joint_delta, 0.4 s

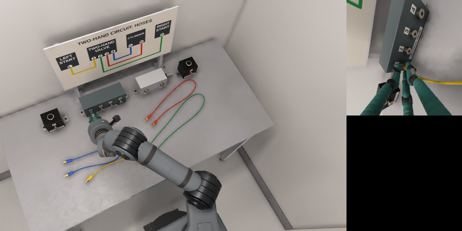R joints 23 -58 67 95 59 -43 -157, 748 155 59, 77 -1 -63, -32 -87 -38, 17. Torso joints 818. Camera 175 185 1326, 30 -27 -91, -46 -88 11

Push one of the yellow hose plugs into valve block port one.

R499500494507502507496511
